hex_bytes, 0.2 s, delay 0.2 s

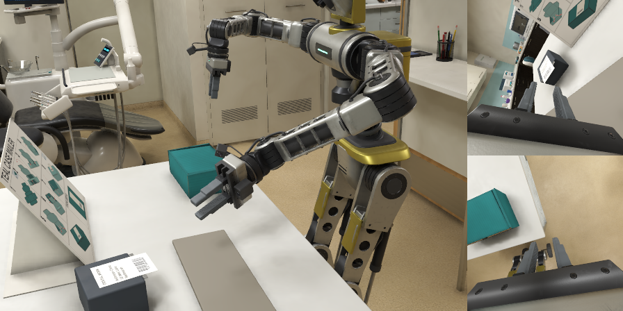R -91 450 1721, -17 98 -4, -23 0 97, 30. L -98 509 1012, -76 32 -57, 12 93 36, 33. Base. Camera 1502, -2 36 93, 100 5 0

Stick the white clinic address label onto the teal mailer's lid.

800800800800800800B9A76E7F890A9258DD927B21800800800
